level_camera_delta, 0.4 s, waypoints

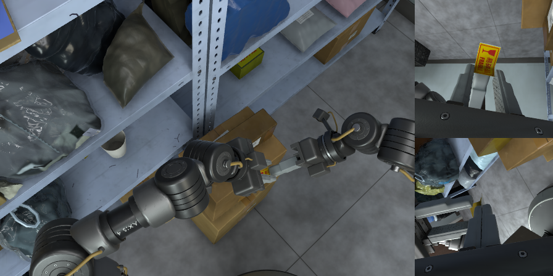R 183 855 279, -73 67 -16, 65 74 14, 0. L 160 845 275, 66 74 15, -22 -1 98, 27. Camera 1646, 3 92 39, 100 -3 0

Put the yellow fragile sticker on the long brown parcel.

R500500500 L455475489500500500494
